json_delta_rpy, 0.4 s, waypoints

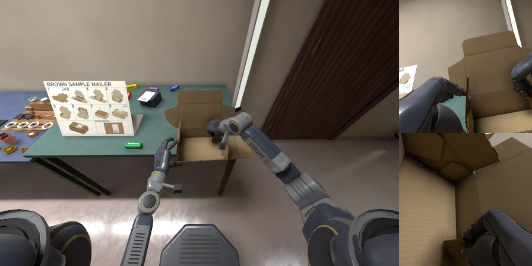R 569 -81 834, 29 -16 -94, 52 85 2, 0, tips 13 42 124, 20 55 127, 6 52 125, -13 48 122, -25 47 109. L 443 101 868, 71 -38 -59, -69 -24 -68, 96, tips 15 12 123, 21 -96 127, 4 -107 126, -12 -107 121, -28 -103 103. Base. Head 0 49. Camera 106 0 1382, 66 0 -75, 0 -100 0

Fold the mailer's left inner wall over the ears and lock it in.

{"right": {"position": {"x": -1.3, "y": 0.2, "z": -14.9}, "rotation": {"roll": 0.3, "pitch": 2.3, "yaw": -0.2}, "thumb": {"thumb_x": 6.7, "thumb_y": 36.2, "thumb_z": -20.6}, "index": {"index_x": -0.7, "index_y": -25.2, "index_z": -12.0}, "middle": {"middle_x": -0.3, "middle_y": -9.8, "middle_z": -5.0}, "ring": {"ring_x": 1.6, "ring_y": -6.3, "ring_z": -2.8}, "little": {"little_x": -3.3, "little_y": 1.3, "little_z": 0.6}}, "left": {"position": {"x": 7.7, "y": -2.5, "z": 0.2}, "rotation": {"roll": 5.4, "pitch": -1.2, "yaw": -5.5}, "grip": 0.94, "thumb": {"thumb_x": 0.1, "thumb_y": -7.8, "thumb_z": 1.9}, "index": {"index_x": 1.0, "index_y": -3.5, "index_z": -0.9}, "middle": {"middle_x": 0.0, "middle_y": 5.0, "middle_z": 0.0}, "ring": {"ring_x": 0.1, "ring_y": 7.3, "ring_z": 0.1}, "little": {"little_x": 0.0, "little_y": 3.0, "little_z": 2.0}}, "base": {"forward": -0.1, "left": 0.0, "turn_left": 0.0}, "head": {"pan": -0.1, "tilt": 0.0}}
